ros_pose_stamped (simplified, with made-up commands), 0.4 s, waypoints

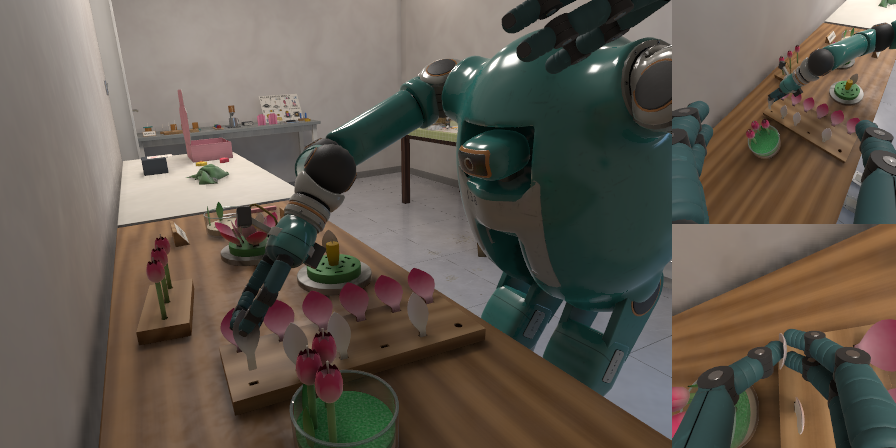R 624 93 875, 66 27 -70, -6 -91 -40, 0, tips 0 -7 145, 12 8 147, -12 6 147. L 392 315 1175, 51 -70 -50, -84 -52 -13, 126, tips 0 75 145, 12 -74 147, -12 -74 147. Base. Camera 716 597 1159, -38 -87 -31, -91 42 -6
right_pose: {position: {x: 0.6244, y: 0.0928, z: 0.8749}, orientation: {x: -0.918, y: 0.099, z: -0.338, w: 0.183}}
right_gripper: {position: 0.0000}
right_thumb: {thumb_x: 0.0000, thumb_y: -0.0073, thumb_z: 0.1455}
right_index: {index_x: 0.0115, index_y: 0.0076, index_z: 0.1465}
right_middle: {middle_x: -0.0115, middle_y: 0.0062, middle_z: 0.1469}
left_pose: {position: {x: 0.3921, y: 0.3147, z: 1.1751}, orientation: {x: 0.740, y: -0.451, z: 0.462, w: 0.191}}
left_gripper: {position: 0.1261}
left_thumb: {thumb_x: 0.0000, thumb_y: 0.0752, thumb_z: 0.1454}
left_index: {index_x: 0.0115, index_y: -0.0741, index_z: 0.1465}
left_middle: {middle_x: -0.0115, middle_y: -0.0741, middle_z: 0.1465}
base: {forward: 0.0000, left: 0.0000, turn_left: 0.000}

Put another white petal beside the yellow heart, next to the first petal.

right_pose: {position: {x: 0.5964, y: 0.0539, z: 0.9186}, orientation: {x: -0.923, y: 0.027, z: -0.328, w: 0.198}}
right_gripper: {position: 0.0003}
right_thumb: {thumb_x: 0.0000, thumb_y: -0.0022, thumb_z: 0.1434}
right_index: {index_x: 0.0115, index_y: 0.0035, index_z: 0.1446}
right_middle: {middle_x: -0.0115, middle_y: 0.0013, middle_z: 0.1454}
